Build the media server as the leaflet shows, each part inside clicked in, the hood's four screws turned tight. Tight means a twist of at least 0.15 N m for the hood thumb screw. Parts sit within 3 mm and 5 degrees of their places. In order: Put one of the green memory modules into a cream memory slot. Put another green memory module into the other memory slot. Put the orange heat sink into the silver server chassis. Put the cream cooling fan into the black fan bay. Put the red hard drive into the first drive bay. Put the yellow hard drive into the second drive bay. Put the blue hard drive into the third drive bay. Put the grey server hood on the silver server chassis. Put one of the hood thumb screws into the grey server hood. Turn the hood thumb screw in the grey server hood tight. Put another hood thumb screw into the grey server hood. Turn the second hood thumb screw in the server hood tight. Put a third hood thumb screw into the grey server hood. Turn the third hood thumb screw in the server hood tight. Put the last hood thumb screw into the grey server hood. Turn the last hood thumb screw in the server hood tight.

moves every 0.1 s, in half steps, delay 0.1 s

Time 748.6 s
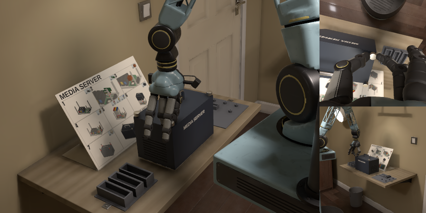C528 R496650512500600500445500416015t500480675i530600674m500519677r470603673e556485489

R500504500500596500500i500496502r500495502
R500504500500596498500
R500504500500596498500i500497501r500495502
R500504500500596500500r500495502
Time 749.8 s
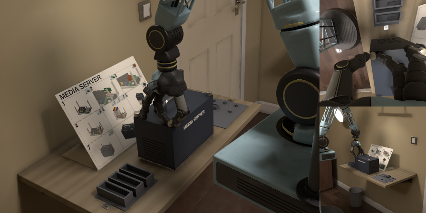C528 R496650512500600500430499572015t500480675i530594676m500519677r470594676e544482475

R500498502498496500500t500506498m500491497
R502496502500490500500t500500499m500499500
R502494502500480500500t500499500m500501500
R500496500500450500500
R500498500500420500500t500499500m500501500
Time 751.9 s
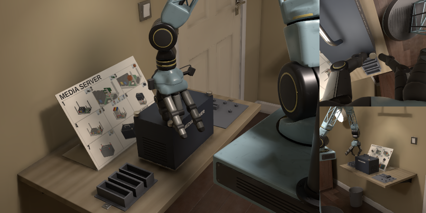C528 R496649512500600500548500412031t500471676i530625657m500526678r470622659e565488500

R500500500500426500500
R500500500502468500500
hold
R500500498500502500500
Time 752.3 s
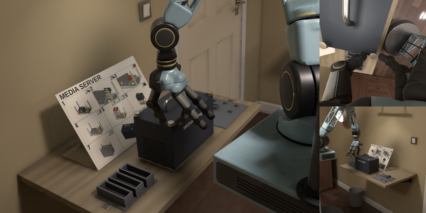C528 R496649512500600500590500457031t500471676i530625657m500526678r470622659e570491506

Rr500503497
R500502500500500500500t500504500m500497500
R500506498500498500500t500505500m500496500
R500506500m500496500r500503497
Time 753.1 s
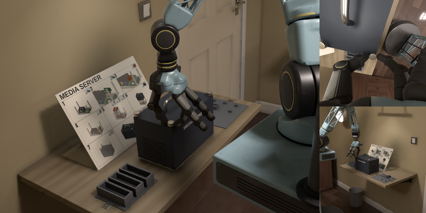C528 R496650512500600500590500457020t500477676i530625657m500521678r470621660e569492507

R500500500500504500500t500508497i500499501m500488496r500503497
R500502498500518500500t500523489i500495504m500466482r500499500
R500504500500536500500t500537479i500493506m500449465r500496503
R500502500500558500500t500538477i500493506m500446461r500494505
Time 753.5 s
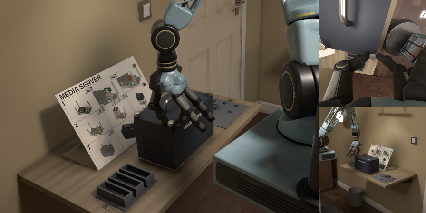C528 R496650512500600500588500452015t500479676i530623658m500518677r470620662e568491506

R500502500498578500500t500538478i500492506m500446462r500495504
R500500498498588498500i500492506r500496503
R500500498500592498500t500537479i500492506
R500502498500592498500i500492505r500497502
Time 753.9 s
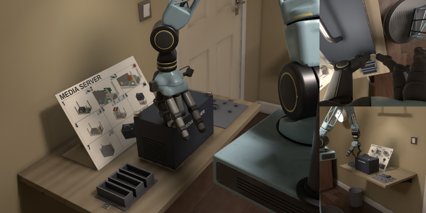C528 R496650512500600500550500414013t500481674i530614666m500518677r470612668e563488500

R500500498500592500500i500492505
R500502498500592500500
R500502498500592500500i500494503r500499501
R500502498498592498500
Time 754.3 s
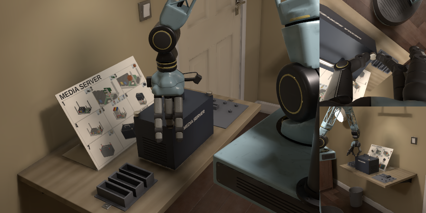C528 R496650512500600500483500402013t500481674i530605672m500518677r470608670e557485492

R500502500498592498500i500495502
R500502498500568500500i500495502
R500502498500530500500i500495502
hold
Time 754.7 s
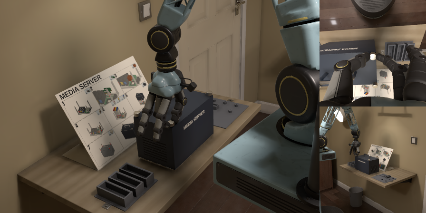C528 R496650512500600500428500430013t500481674i530599674m500518677r470606671e553484486

hold
R500502500500524500500
R500502500500548500500
R500502500500572500500
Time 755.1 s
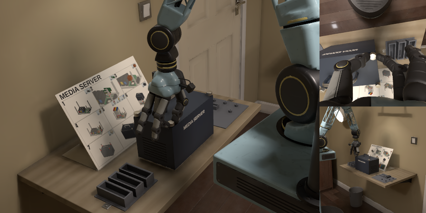C528 R496650512500600500422500437014t500481674i530596676m500518677r470606672e552484486

R500502500500584500500
R500502500500558500500
R500502498498522500500
hold
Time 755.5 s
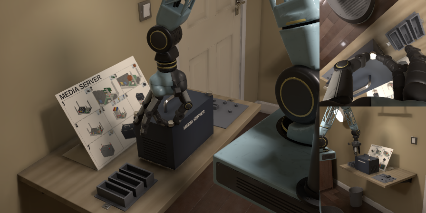C528 R496650512500600501402500481013t500481674i530596676m500518677r470606672e549483482

hold
R501498496t500529485m500457474
R501494496500498500500t500510496m500483494r500501500
R501492496500492500500t500499500m500499500
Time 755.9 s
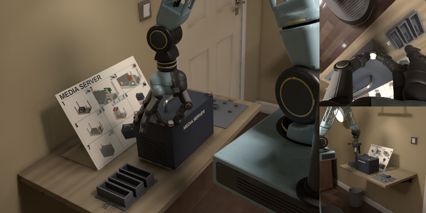C528 R496650512500600500401500483014t500481675i530596676m500518677r470606672e549483482

R501492496500484498500m500501500
R500492498500460498500t500500499r500500501
R500496500500442500500t500500499m500500499r500498502
R500500500500458500500t500498499m500502499r500499501
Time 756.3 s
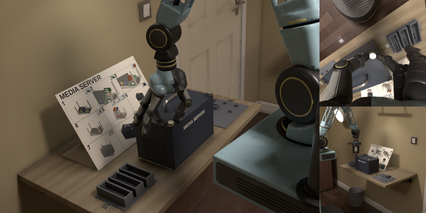C528 R496649512500600500405500468018t500478675i530596676m500520678r470607671e551483482

R500502500498484500500t500494500i500510495m500505500r500507495
Rt500494501i500519489m500506500r500513491
Ri500520488r500510493
Rt500497501i500518488m500502501r500514489
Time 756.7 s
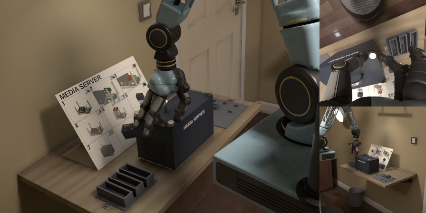C528 R496649512500600500413500451027t500474675i530608669m500525677r470611668e552483484

Rt500498501i500511491
R500502500t500502501i500508493m500498501r500509492
R502506500500498500500t500504500m500495500
R500506500m500495500
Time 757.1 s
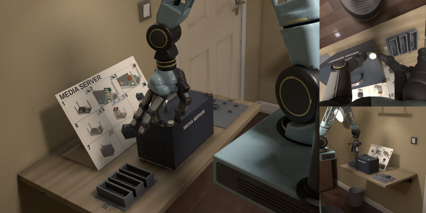C528 R496649512500600500413500451030t500472676i530621659m500526678r470619662e552483484

R500504500t500505500m500494500
Rt500504500m500495500
Rt500504500m500495500
Rt500504500m500500499
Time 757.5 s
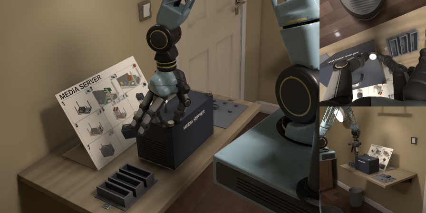C528 R496650512500600500413500450019t500478676i530624657m500521679r470620661e551484485

R500502500500504500500t500506498i500500501m500488496
R500502500500516500500t500521491i500496503m500466483r500501499
R500502500500530500500t500534481i500493506m500448466r500497502
R500502500500542500500t500537478i500493506m500444460r500494505
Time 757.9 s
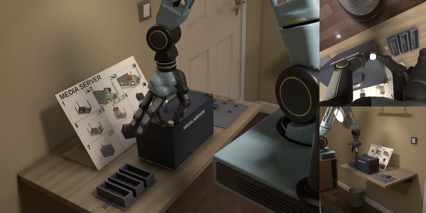C528 R496650512501600500410500457015t500480675i530622659m500518678r470619662e551484484

R500502500500548500500t500537478i500492506r500493505
R500502498500538500500i500492506r500496503
R501502496500518500500i500492506r500496503
R501502496500506500500i500492505r500495503
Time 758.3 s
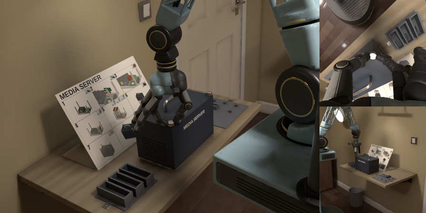C528 R496650512500600500401500484013t500481674i530613666m500518677r470611668e549483482

Ri500492505r500497502
Rt500536479i500492505
R500502498500514500500i500492505r500497501
R500502498500536500500i500492504r500498501
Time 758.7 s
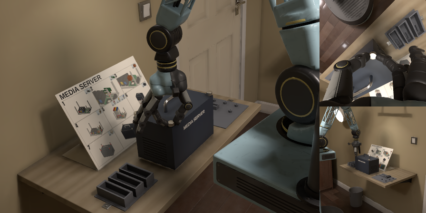C528 R496650512500600500401500486013t500481674i530604672m500518677r470608670e549483482

R501502496500560500500i500495502r500497501
R501502494498584498500i500497501r500495503
R499500494498574498500i500497501
R498500489500538500500r500495503
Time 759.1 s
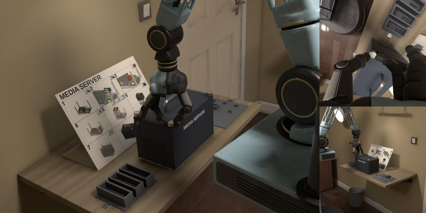C528 R497650513500600500406500533010t500482674i530597675m500516677r470603673e547483479

R497500487500510500500
hold
hold
Rt500519492m500470485
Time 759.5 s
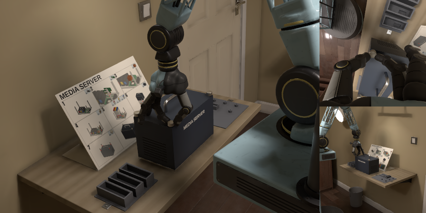C528 R497650514500600500409499541009t500482674i530595676m500515676r470599675e546483478

Rt500501500m500499500r500501500
Rt500499500m500500501
Rm500500499
Rt500500499m500499499r500499500
hold
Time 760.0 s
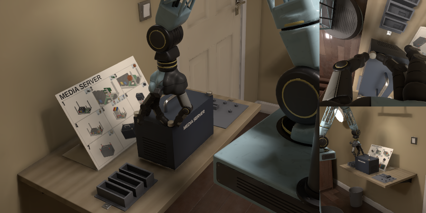C528 R496650512500600500409500541017t500478675i530595676m500519678r470600675e546483478

Rt500497499i500502499m500502499r500501499
Rt500491500i500515492m500509500r500513492
R500502498t500484500i500517491m500515500r500515491
Rt500484501i500516490m500520501r500515490
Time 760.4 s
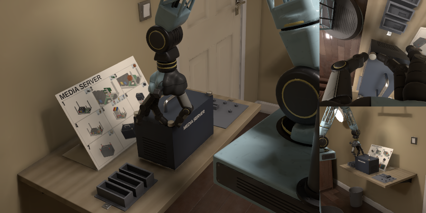C528 R496650512500600500409500541022t500476674i530598674m500521677r470602673e546483478

Rt500486501i500515489m500523501r500511492
Rt500491501i500513490m500521500
Rt500495501i500509493m500517500r500505496
Ri500505496r500505496
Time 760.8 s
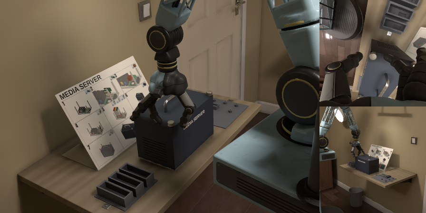C528 R496650512500600500409500541063t500458676i530621660m500545677r470618663e546483478

R500500500m500506501r500505495
R500498500m500501501r500505496
R500486500i500501499m500498502r500505496
R498468500m500493501
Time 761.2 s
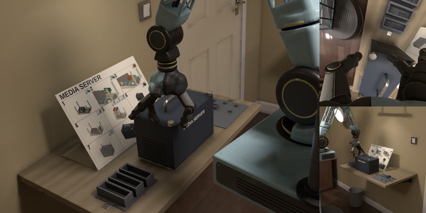C528 R496650512500600500409500541071t500457676i530624658m500552677r470622660e546483478

R500448500m500491501r500502498
R502438500m500492500
R505434497m500494500
R512434492
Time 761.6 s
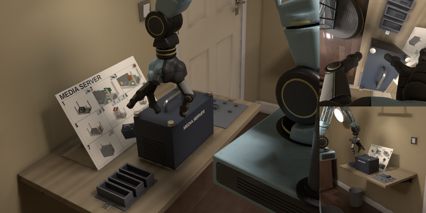C528 R496638512500600500409499541062t500457676i530624657m500543678r470623659e552479471

R526436483
R541440470
R556448459
R566456453
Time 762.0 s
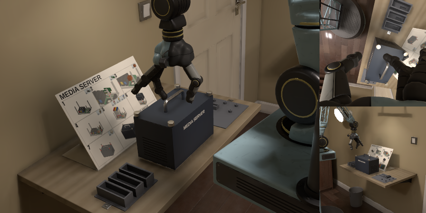C528 R503625507499600500409499541060t500457676i530624657m500541678r470623659e564474457

R563466456
R551474464
R534486477
R515494489
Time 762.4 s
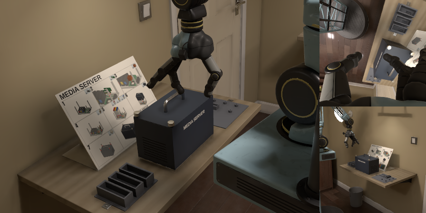C528 R515618498499600501409499541060t500457676i530624657m500541678r470623659e578472439

hold
hold
hold
hold
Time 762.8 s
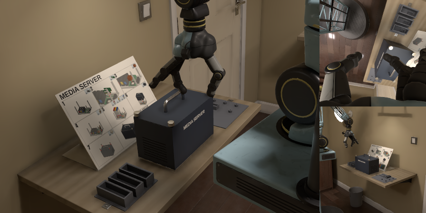C528 R516617497500600500409500541060t500457676i530624657m500541678r470623659e579472437

hold
hold
hold
hold
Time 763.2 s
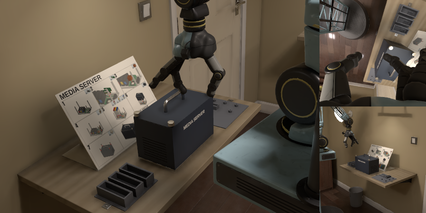C528 R516617497500600500409500541060t500457676i530624657m500541678r470623659e579472437

hold
hold
hold
hold
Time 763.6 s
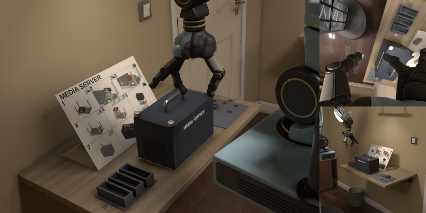C528 R516617497500600500409500541060t500457676i530624657m500541678r470623659e579472437

done
